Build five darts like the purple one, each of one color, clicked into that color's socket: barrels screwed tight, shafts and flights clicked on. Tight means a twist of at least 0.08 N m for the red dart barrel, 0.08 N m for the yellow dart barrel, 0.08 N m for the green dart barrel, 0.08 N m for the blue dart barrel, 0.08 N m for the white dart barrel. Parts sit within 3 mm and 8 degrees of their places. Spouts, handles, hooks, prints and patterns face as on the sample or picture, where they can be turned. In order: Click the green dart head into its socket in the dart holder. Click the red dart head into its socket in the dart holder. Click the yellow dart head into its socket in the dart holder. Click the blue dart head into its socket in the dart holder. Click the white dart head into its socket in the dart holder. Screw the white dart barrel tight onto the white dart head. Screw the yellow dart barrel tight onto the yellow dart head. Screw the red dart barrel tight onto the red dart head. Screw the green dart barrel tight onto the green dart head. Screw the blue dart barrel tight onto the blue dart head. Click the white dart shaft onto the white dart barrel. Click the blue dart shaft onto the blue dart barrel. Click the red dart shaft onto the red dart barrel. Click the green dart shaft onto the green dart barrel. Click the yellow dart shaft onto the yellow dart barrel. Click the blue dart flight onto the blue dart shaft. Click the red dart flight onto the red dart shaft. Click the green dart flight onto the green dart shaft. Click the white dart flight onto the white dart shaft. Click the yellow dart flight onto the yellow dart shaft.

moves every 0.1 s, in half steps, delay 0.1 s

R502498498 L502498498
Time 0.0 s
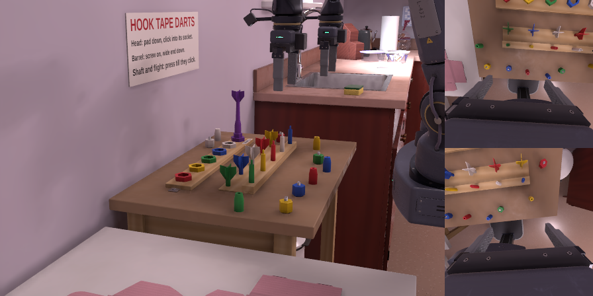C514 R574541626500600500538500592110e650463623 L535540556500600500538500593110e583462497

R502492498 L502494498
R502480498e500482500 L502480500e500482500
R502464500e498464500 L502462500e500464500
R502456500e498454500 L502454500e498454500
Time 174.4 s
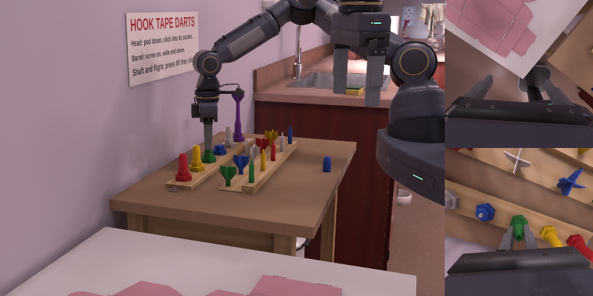C514 R488589602500600500505500400021e554491620 L549530453500600500483500598110e625452459

R502500500500588500500
R502500500500610500500
R502500500500618500500
R502500500500620500500
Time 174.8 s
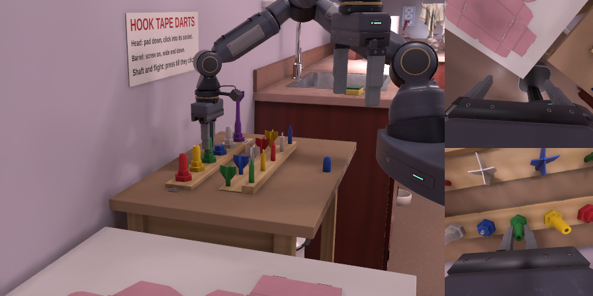C514 R488589602500600500449500414021e554490617 L549530453500600500483500598110e625452459

R502500500500622500500
R502500500500624500500
R502500500500624500500
R502500500500622500500
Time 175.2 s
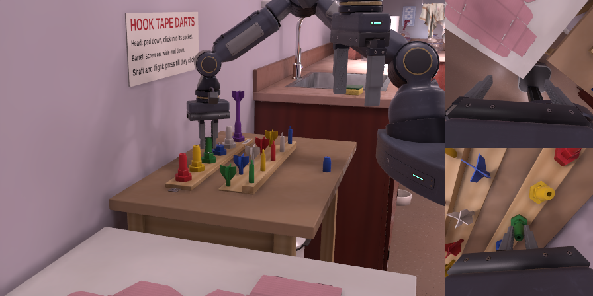C514 R488589602500600500401500484021e553487611 L549530453500600500483500598110e625452459

R502500500500620500500
R502500500500620500500
R502500500500620500500
R502500500500622500500e493498459
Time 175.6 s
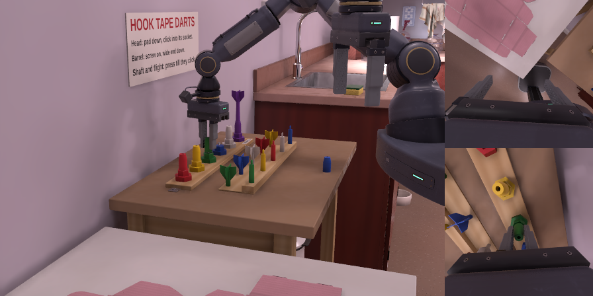C514 R488589602500600500426500567021e552485604 L549530453500600500483500598110e625452459

R502500500500620500500
R502500500500618500500
R502500500500620500500
R502500500500622500500
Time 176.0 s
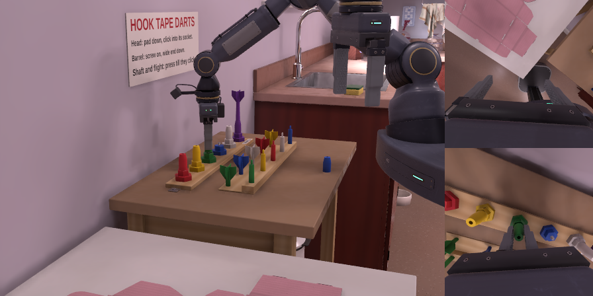C514 R488589602500600500505500600021e551484596 L549530453500600500483500598110e625453459

R502500500500622500500
R502500500500622500500
R502500500500620500500
R502500500500618502500
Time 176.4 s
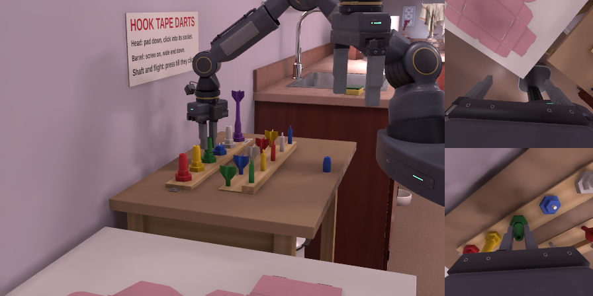C514 R488589602500600500582500557021e550484589 L549530453500600500483500598110e625453459

R502500500500622502500
R502500500500624500500
R502500500500624500500
R502500500500620500500
